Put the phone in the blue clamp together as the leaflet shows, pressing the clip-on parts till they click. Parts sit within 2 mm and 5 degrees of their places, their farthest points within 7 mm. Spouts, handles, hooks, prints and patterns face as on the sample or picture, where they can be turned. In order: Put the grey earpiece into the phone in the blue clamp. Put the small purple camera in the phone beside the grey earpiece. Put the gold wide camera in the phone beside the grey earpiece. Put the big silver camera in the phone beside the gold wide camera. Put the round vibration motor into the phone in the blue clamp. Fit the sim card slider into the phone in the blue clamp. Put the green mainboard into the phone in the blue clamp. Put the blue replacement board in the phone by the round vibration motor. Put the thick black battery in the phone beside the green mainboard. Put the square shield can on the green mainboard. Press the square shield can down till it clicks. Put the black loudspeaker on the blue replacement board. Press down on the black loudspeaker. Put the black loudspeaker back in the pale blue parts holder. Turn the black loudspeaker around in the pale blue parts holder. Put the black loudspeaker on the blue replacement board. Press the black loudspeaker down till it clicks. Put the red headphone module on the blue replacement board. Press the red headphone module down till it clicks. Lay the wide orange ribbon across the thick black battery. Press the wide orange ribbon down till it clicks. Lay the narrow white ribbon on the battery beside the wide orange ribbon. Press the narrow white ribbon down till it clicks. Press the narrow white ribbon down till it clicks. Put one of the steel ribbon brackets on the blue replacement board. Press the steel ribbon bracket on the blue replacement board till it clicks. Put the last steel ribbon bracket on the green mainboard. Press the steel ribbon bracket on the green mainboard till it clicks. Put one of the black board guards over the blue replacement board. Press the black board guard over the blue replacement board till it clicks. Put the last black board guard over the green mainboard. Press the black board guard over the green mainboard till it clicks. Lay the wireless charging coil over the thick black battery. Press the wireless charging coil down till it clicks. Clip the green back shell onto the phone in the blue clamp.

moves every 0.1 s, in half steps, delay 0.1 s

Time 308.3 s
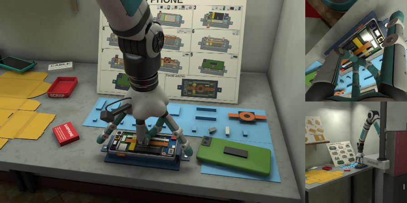C535 R492612375500600500523500597001t500493633i606465635m506506633r494507633l399467638e461467322

R500500496500502500500
hold
hold
hold
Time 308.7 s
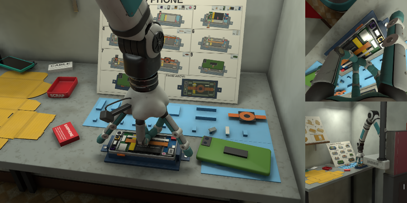C535 R492612375500600500524500597001t500493633i606465635m506507633r494507633l399467638e461467322

hold
Rt500501498i501500499m497498498r502499498l499500499
Rt500496499i503499497m500502499r500502499l495498496
Rt500492500i504499497m503506500r497505500l490497492
Rt500491500i505499496m504507500r496506500
R502498496r497505500l493498494
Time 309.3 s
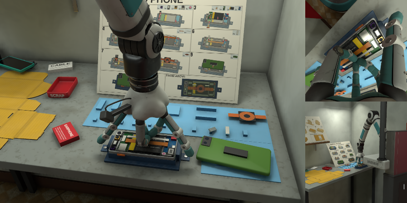C535 R492612375500600500524500597006t500489632i605465636m507508633r493509632l394466635e461467322

Ri504499497
Ri504499496
hold
Ri504499496
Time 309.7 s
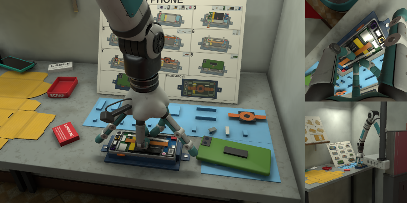C535 R492612374500600500524500597018t500483632i609465632m510513633r490514633l388464629e461467322

R500496500
hold
R500494500
R501494498i504498496
R501492498
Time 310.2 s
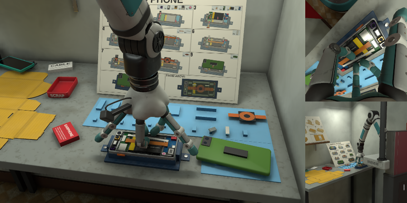C535 R492611375500600500524500597018t500483632i610465632m510513633r490514633l388464629e461467322

R501488498i503499497
R501478498i501500499
R503474504
R503476515
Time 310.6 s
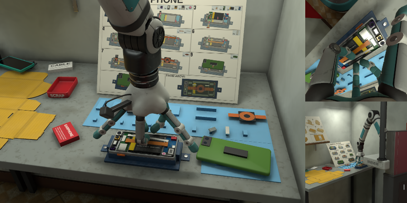C535 R492609375500600500524500597018t500483632i612464630m510513633r490514633l388464629e460466320

R508482532
R511490544i502499498
R511494547
R508494536
